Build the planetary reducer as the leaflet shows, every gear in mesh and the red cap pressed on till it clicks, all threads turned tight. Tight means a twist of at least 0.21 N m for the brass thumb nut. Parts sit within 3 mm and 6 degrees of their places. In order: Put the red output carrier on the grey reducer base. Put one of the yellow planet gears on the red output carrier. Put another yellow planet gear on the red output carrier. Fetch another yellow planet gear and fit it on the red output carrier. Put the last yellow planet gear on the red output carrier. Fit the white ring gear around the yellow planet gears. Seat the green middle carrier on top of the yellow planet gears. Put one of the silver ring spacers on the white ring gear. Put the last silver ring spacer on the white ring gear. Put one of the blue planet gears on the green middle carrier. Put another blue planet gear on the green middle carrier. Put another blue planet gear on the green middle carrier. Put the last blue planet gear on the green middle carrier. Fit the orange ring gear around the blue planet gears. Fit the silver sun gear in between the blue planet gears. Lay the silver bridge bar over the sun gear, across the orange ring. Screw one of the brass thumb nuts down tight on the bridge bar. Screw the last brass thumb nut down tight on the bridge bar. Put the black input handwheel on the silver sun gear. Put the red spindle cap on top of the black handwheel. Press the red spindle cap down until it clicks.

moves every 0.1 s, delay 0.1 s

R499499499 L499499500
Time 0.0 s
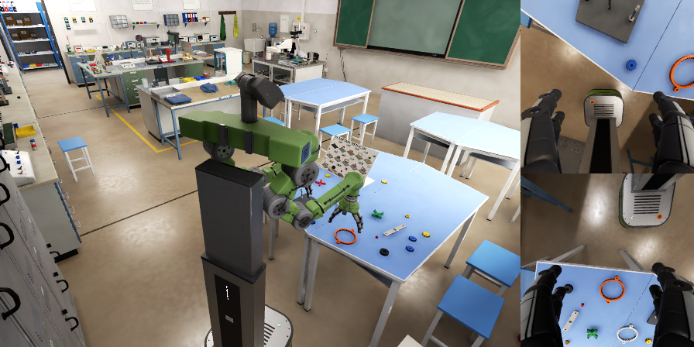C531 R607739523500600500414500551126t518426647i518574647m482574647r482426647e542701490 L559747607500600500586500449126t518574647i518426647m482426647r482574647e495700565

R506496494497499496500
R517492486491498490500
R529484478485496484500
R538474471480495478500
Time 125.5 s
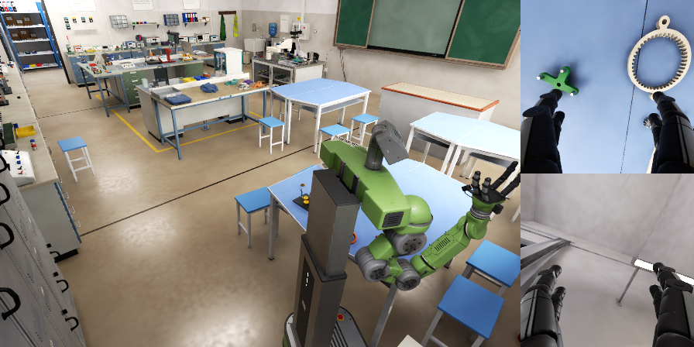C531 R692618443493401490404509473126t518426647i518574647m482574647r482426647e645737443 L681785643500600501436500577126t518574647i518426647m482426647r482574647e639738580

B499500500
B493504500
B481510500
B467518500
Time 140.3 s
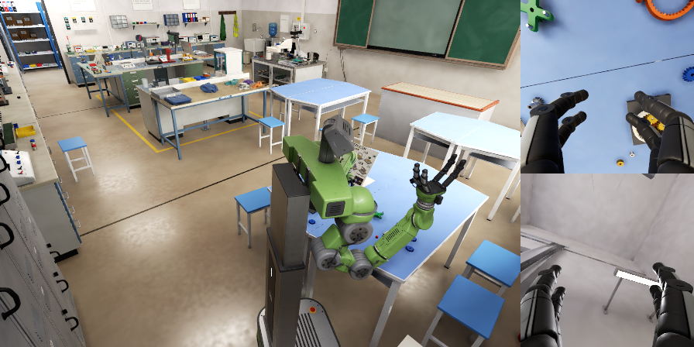C531 R650618455493401490404509473126t518426647i518574647m482574647r482426647e602737455 L640770639500600500410500457062t518545647i518467646m482462647r482535647e593735583

L548513484500508499500t500490500i500505500m500512500r500489500
L548515484500507499500t500488500i500505500m500506500r500495500
L547515484500507499500t500488500m500506500r500496500
L547515484501507499500t500498500i500502500m500503500
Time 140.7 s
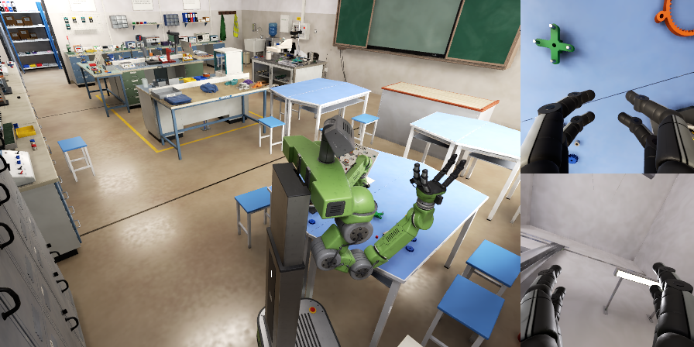C531 R650618455493401490404509473126t518426647i518574647m482574647r482426647e602737455 L661776632499600499406499467040t518531647i518475646m482474647r482525647e605738584

L547515484501506498500t500495498i500511497m500513497r500489497
L547515483500506498500t500497500i500501500m500502500r500499500
L547515483500506498500t500495500m500499500
L545514484501505498500t500497501
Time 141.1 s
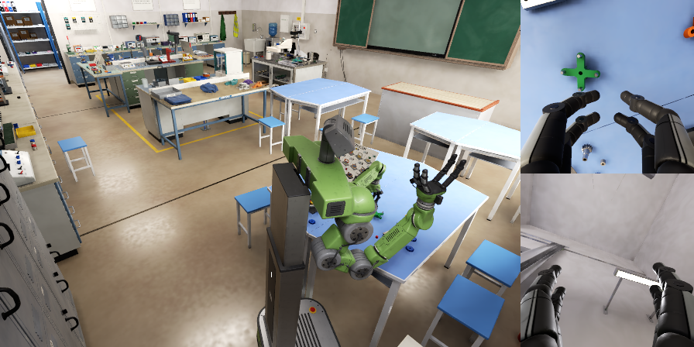C531 R650618455493401490404509473126t518426647i518574647m482574647r482426647e602737455 L681783625499600499403499476029t518526646i518481646m482481646r482519646e617737584

L537511488501503498500
L525507492
L512503496500501499500r500501500
Le501483499
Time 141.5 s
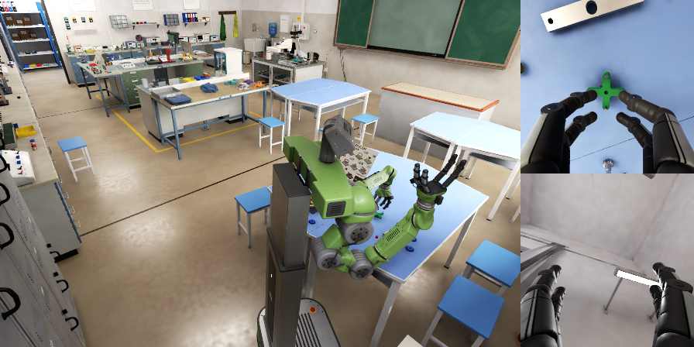C531 R650618455493401490404509473126t518426647i518574647m482574647r482426647e602737455 L695788621499600500402499480030t518523647i518478646m482477647r482522647e628730583

Le498486499
L498500500
L499501500
L498507500
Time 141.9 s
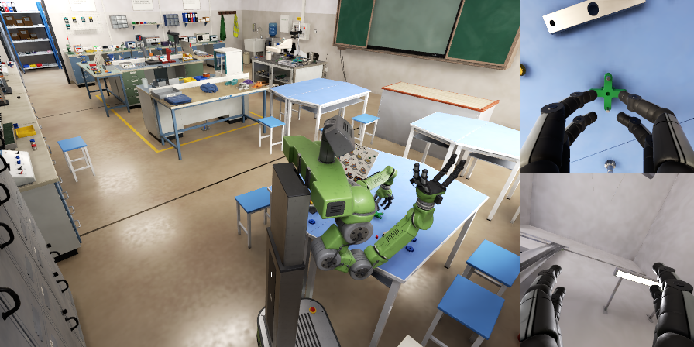C531 R650618455493401490404509473126t518426647i518574647m482574647r482426647e602737455 L696788621500600500402500481030t518523647i518478646m482477647r482523647e628730583

L498513501501499499500
L497517501
L497517501
L498515500
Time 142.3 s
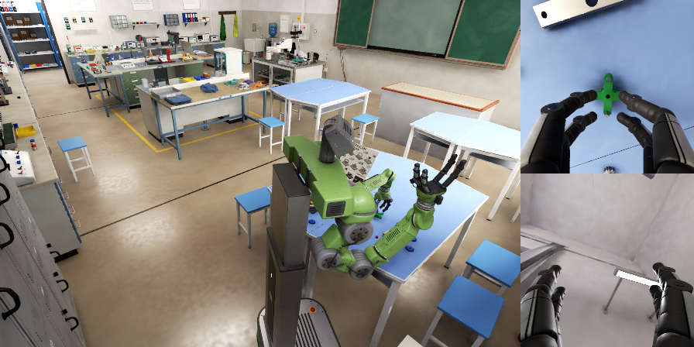C531 R650618455493401490404509473126t518426647i518574647m482574647r482426647e602737455 L695794621500600500402500480030t518523647i518478646m482477647r482523647e627731583

L499514500
L499514499
L499513499
L499509499
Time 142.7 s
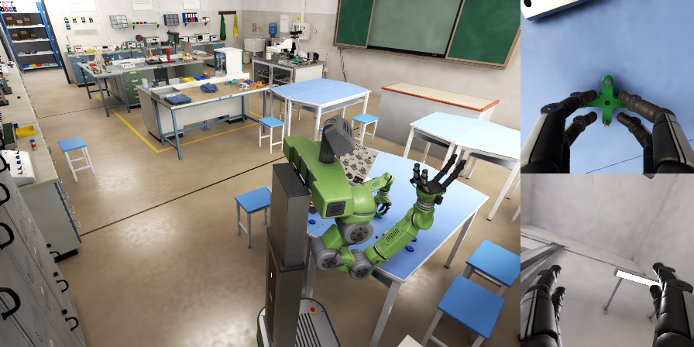C531 R650618455493401490404509473126t518426647i518574647m482574647r482426647e602737455 L695800621500600500402500480030t518523647i518478646m482477647r482523647e627731584

L499505500
hold
hold
hold
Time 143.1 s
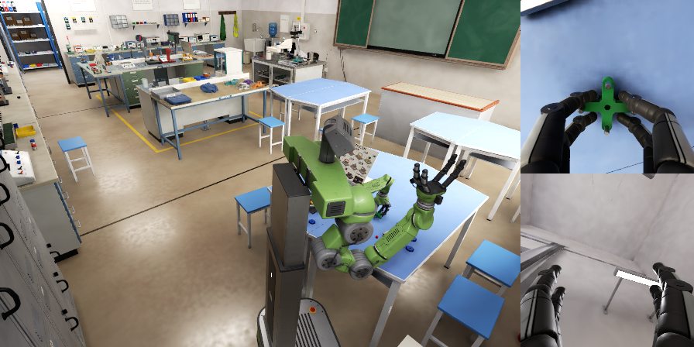C531 R650618455493401490404509473126t518426647i518574647m482574647r482426647e602737455 L695803622501600501402501480030t518523647i518478646m482477647r482523647e628731584

hold
Lt500497500i500502500m500503500r500497500
Lt500491500i500508500m500508500r500492500
Lt500493500i500506500m500506500r500494500
Lt500493498i500511497m500511497r500489497
Lt500498500i500501500m500502500r500498500
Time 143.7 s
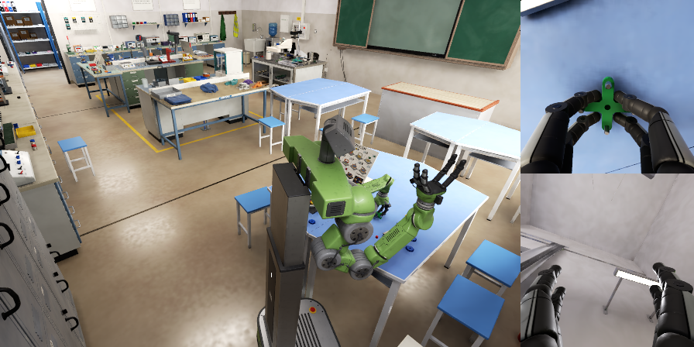C531 R650618455493401490404509473126t518426647i518574647m482574647r482426647e602737455 L695803622501600501402501480016t518516647i518483646m482483647r482517647e628731584

Lt500498500i500500501m500501500r500499500
Lt500494498i500507498m500507498r500492498
Lt500488494i500518492m500517492r500482492
Lt500484492i500524488m500524488r500477488
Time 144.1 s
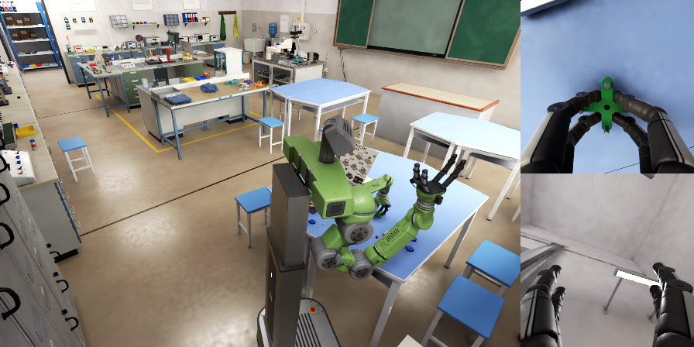C531 R650618455493401490404509473126t518426647i518574647m482574647r482426647e602737455 L695803622501600501402501480012t518514646i518485646m482486646r482514646e628731584

Lm500523489r500478489
Lr500479490
Lm500522490
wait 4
L498498499
hold
hold
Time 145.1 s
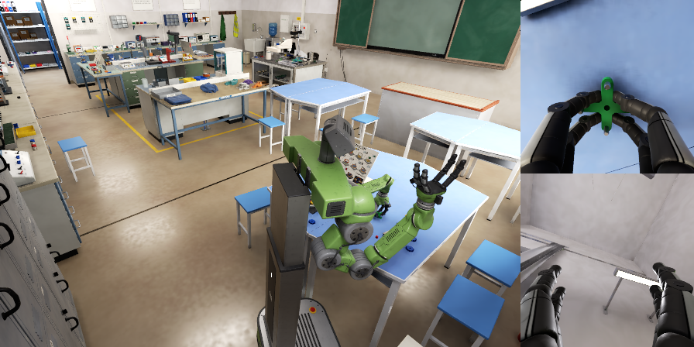C531 R650618455493401490404509473126t518426647i518574647m482574647r482426647e602737455 L695803622501600501402501480010t518513645i518486645m482487645r482513645e627732584

hold
L499494499
L498487499
L493480500500499500500
L485475503500498500500
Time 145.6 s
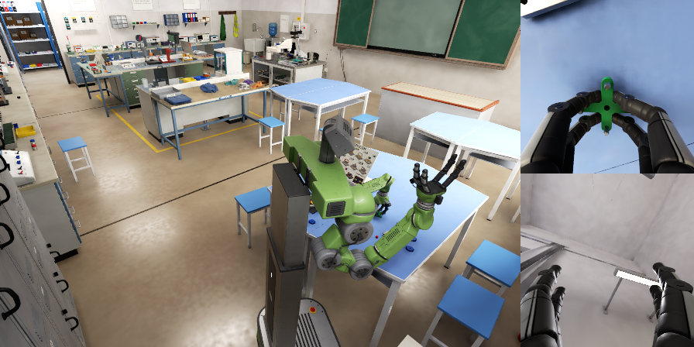C531 R650618455493401490404509473126t518426647i518574647m482574647r482426647e602737455 L695800621501600501402501480010t518513645i518486645m482487645r482513645e627732583

L472476507500496500500
L459479510500495500500
L451483512499495501500
L449484512499495501500
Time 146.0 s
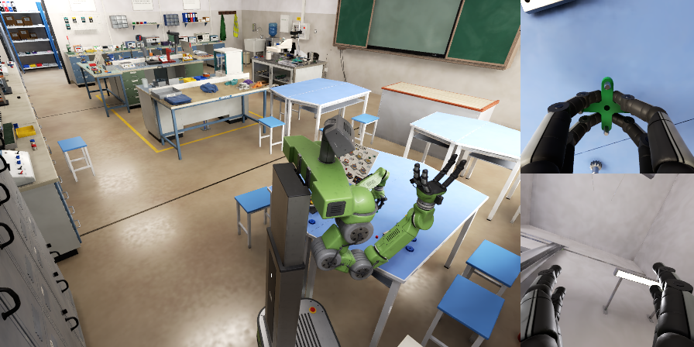C531 R650618455493401490404509473126t518426647i518574647m482574647r482426647e602737455 L684791624502600501403502475010t518513645i518486645m482487645r482513645e619739582

L449485513499494501500
L449486513500493501500
L449486513500493501500
L449486513500493502500
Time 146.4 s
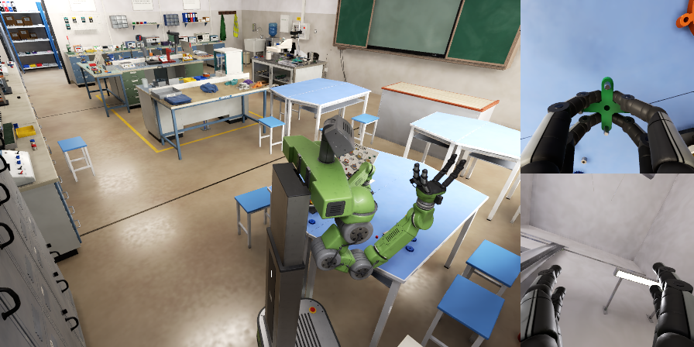C531 R650618455493401490404509473126t518426647i518574647m482574647r482426647e602737455 L663785630502600501406502467010t518513645i518486645m482487645r482513645e606745582

L449485513499492502500
L449485512499492501500
L449486512500493501500
L448486513500493501500
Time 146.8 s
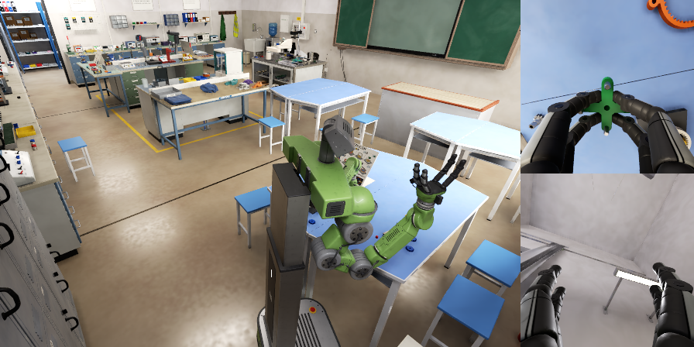C531 R650618455493401490404509473126t518426647i518574647m482574647r482426647e602737455 L642779635502600500410502457010t518513645i518486645m482487645r482513645e594745580

L448485513500492501500
L448486513500492501500
L449487514500493501500
L448488515500493501500
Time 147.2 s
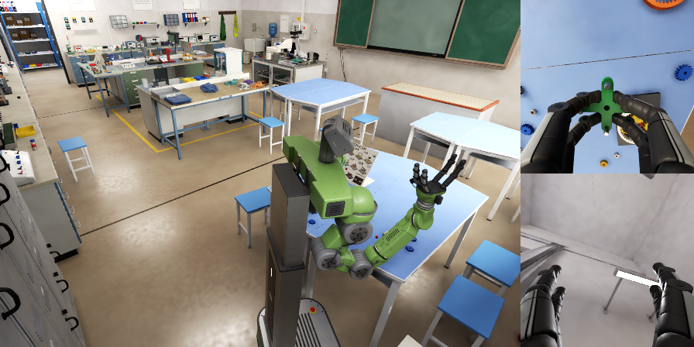C531 R650618455493401490404509473126t518426647i518574647m482574647r482426647e602737455 L621773640502600501415502448010t518513645i518486645m482487645r482513645e584740578

L448492516500494501500
L449498517500494501500
L451504520500494501500
L455510521501495501500
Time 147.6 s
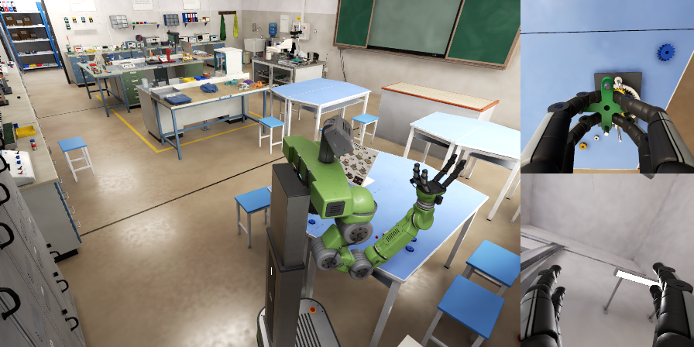C531 R650618455493401490404509473126t518426647i518574647m482574647r482426647e603737455 L600770647502600501420502440010t518513645i518486645m482487645r482513645e577736579

L468515516501497501500
L482516509501498501500
L493511503
hold
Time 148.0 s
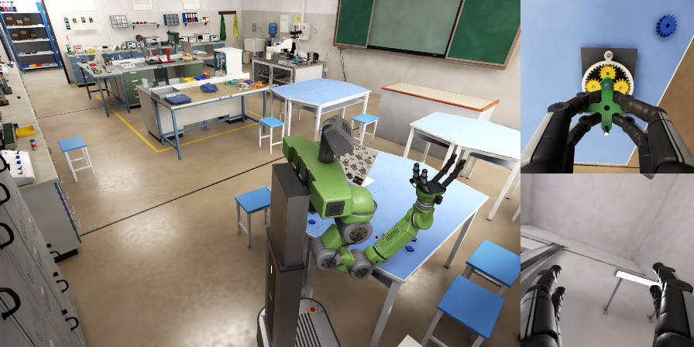C531 R650618456493401490404509473126t518426647i518574647m482574647r482426647e603737455 L586776654501600501423502436010t518513645i518486645m482487645r482513645e574740582

Le500477493
Lt500486494
hold
hold
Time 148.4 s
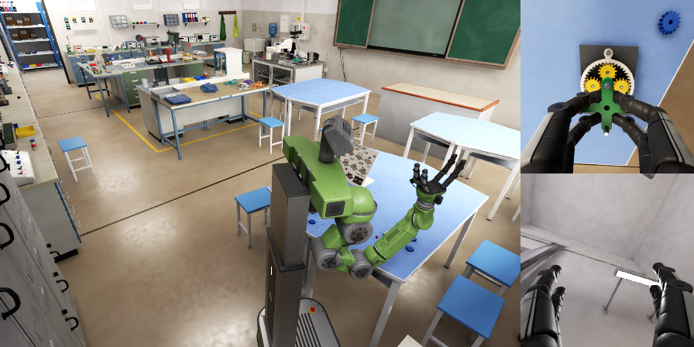C531 R650618455493401490404509473126t518426647i518574647m482574647r482426647e603737455 L586777654501600502423502436010t518513646i518486645m482487645r482513645e574741582

L500500499500500501500
L501500498499500501500
L501502498
L501504499e500499499
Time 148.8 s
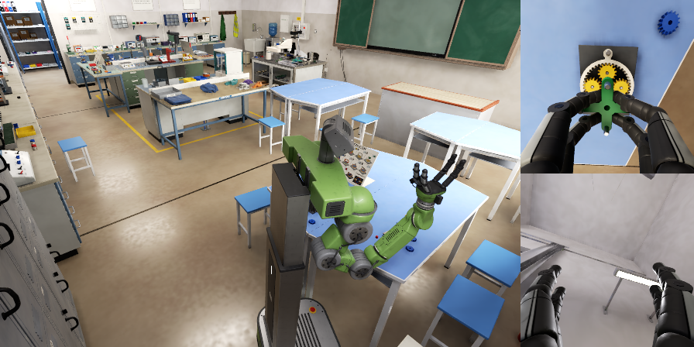C531 R650618456493401490404509473126t518426647i518574647m482574647r482426647e603737455 L587777654500600501423500436010t518513646i518487645m482487645r482513645e574741582

L500505499e500500498
L499505499e500500498
Le500501499
hold
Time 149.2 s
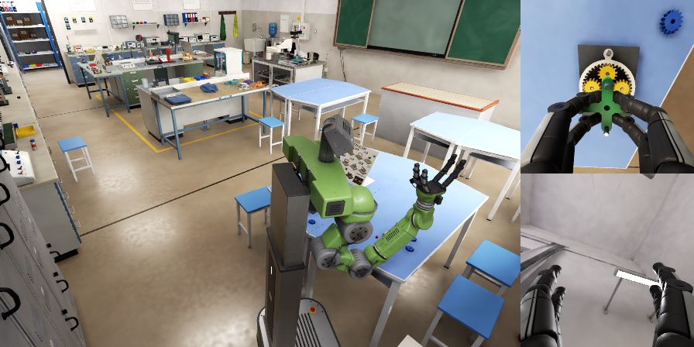C531 R650618455493401490404509473126t518426647i518574647m482574647r482426647e602737455 L587779654500600501423500436010t518513646i518487645m482487645r482513645e574741582

hold
hold
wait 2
L500508499
L500517499
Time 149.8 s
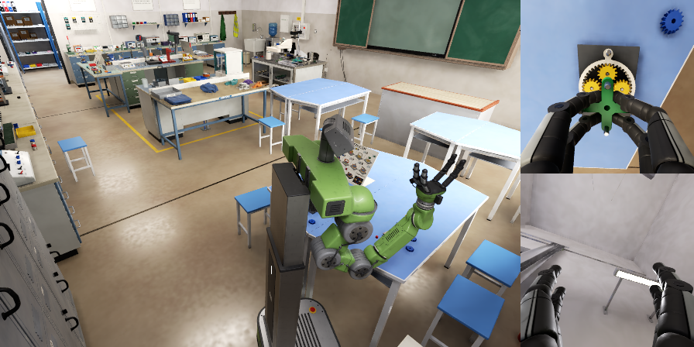C531 R650618456493401490404509473126t518426647i518574647m482574647r482426647e602737455 L587780654500600501423500436010t518513646i518487645m482487645r482513645e574741582

L500521498
L500521498
L500521498
L500520498
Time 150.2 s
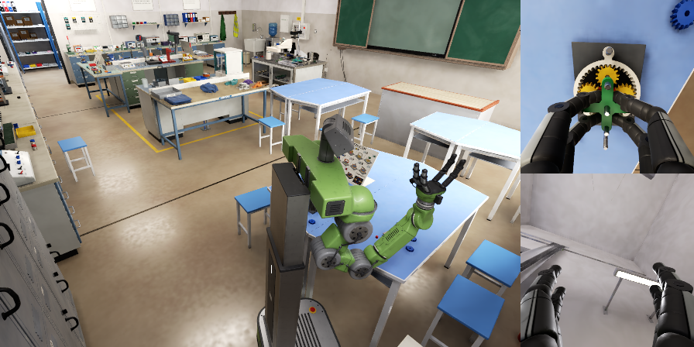C531 R650618456493401490404509473126t518426647i518574647m482574647r482426647e602737455 L587789654500600501423500436010t518513646i518487645m482487645r482513645e574746581

L500514498
L500508498
L500505498
L500505498
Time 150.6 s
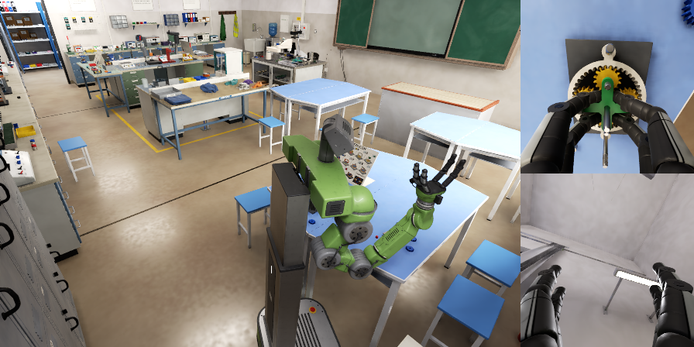C531 R650618456493401490404509473126t518426647i518574647m482574647r482426647e602737455 L587794654500600501423500436010t518513646i518487645m482487645r482513645e574749580

L500506498
L500505498
L500503498
hold
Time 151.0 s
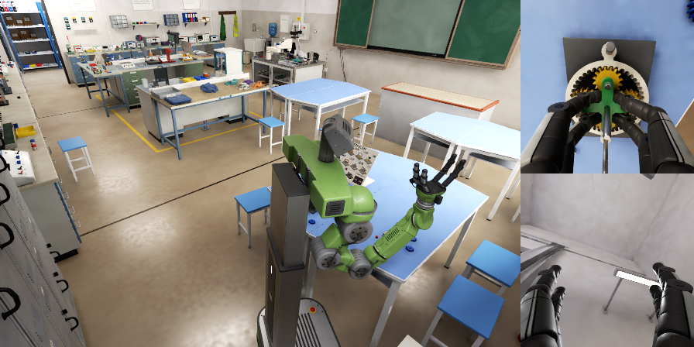C531 R650618455493401490404509473126t518426647i518574647m482574647r482426647e602737455 L587796654500600501423501436010t518513646i518487645m482487645r482513645e574750579

hold
hold
Lt500493497i500512495m500511495r500489496
Lt500499500i500501500m500501500r500499500
Lt500501500i500499500m500499500r500501500
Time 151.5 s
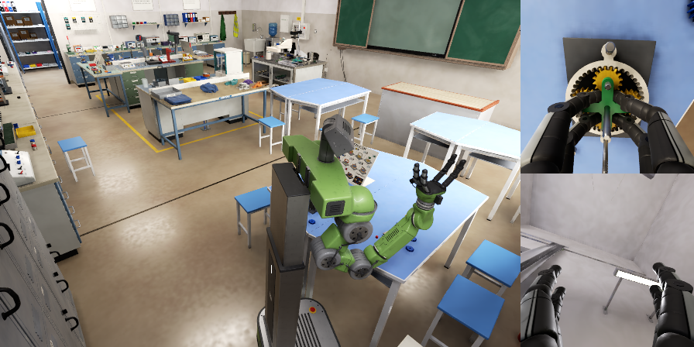C531 R650618455493401490404509473126t518426647i518574647m482574647r482426647e602737455 L587796654500600501423501436011t518513646i518487645m482487645r482513645e574750579

Lt500501500i500498500m500499500r500501500
Lt500502500i500498500m500498500r500502500
Lt500503500i500498500m500497500r500503500
Lt500506500i500495500m500493501r500507501
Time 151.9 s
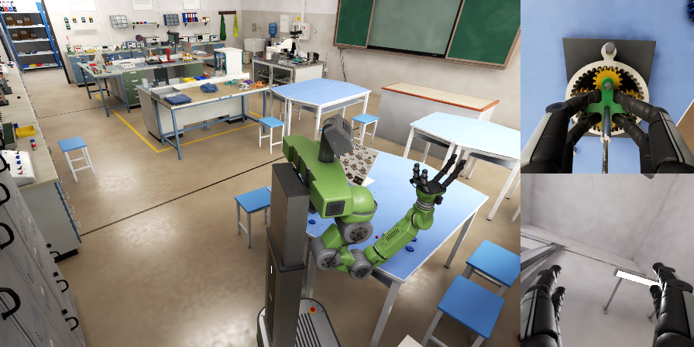C531 R650618455493401490404509473126t518426647i518574647m482574647r482426647e602737455 L587796654500600502423501436015t518515646i518484646m482485645r482514645e574750579

Lt500508500m500492501r500509501
Lt500508501i500496501m500491502r500509502
Lt500502501m500492502r500507502
Lm500497501r500504501
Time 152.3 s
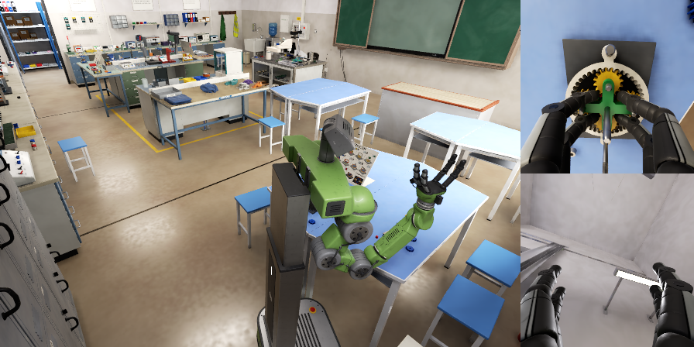C531 R650618455493401490404509473126t518426647i518574647m482574647r482426647e602737455 L587797654500600501423501436026t518522646i518480646m482479646r482521646e574750579

Lt500499500i500502500m500503500r500498500
Lt500495498i500508498m500509498r500491498
Li500507498r500492498
Lt500498500i500505499m500504499r500496499
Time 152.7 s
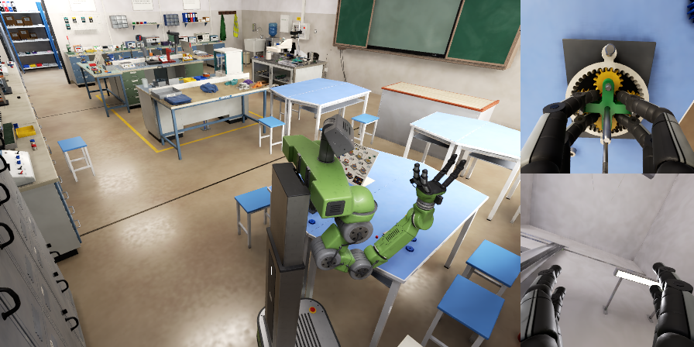C531 R650618455493401490404509473126t518426647i518574647m482574647r482426647e602737455 L587797654500600501423500436023t518520646i518481646m482480646r482519646e574750579

Lt500504502i500495501m500496501r500506502
Li500494501r500507502
L498497499i500493501m500495501
L499492499i500494501
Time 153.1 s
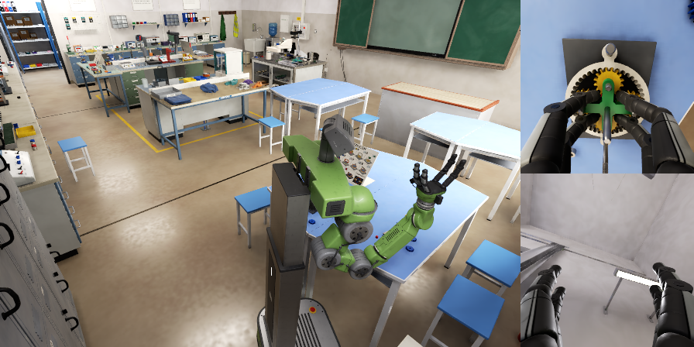C531 R650618455493401490404509473126t518426647i518574647m482574647r482426647e602737455 L587797654500600501423501436023t518520646i518481646m482480646r482519646e573750579

L499485499t500502500i500497500m500499500
L500478500i500501500m500501500
L500475500i500502500r500499500
L500474500
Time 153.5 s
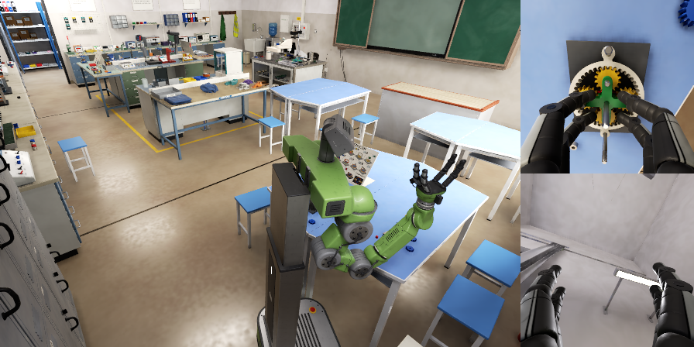C531 R650618456493401490404509473126t518426647i518574647m482574647r482426647e602737455 L587791654500600501423501436030t518522647i518476647m482477647r482523647e574748580

L499475499
L499475499
L499475503500499500500
L500474511500497500500
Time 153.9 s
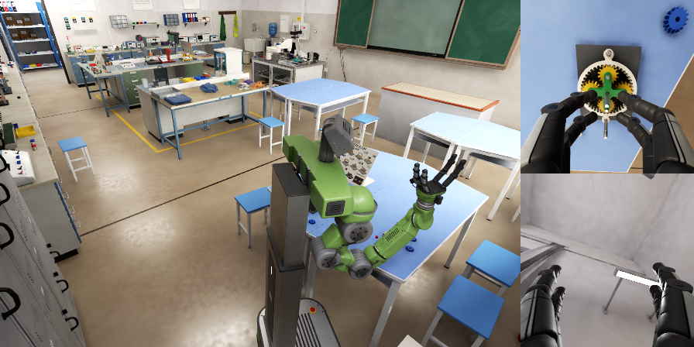C531 R650618455493401490404509473126t518426647i518574647m482574647r482426647e602737455 L587781654500600501423501436029t518522647i518478647m482478647r482522647e574743581

L500476524500493500500
L500480538499490500500
L500489548499487500500
L502499550500485500500
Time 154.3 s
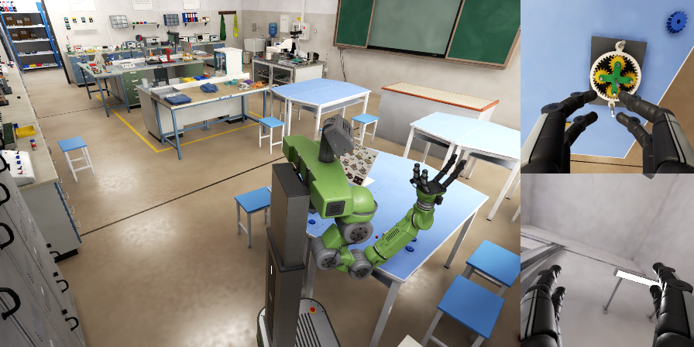C531 R650618455493401490404509473126t518426647i518574647m482574647r482426647e602737455 L587771664500600501429500429029t518522647i518478647m482478647r482522647e575735592

L503511549501484500500
L504522545501484500500
L499529540502484499500
L491530538502484499500
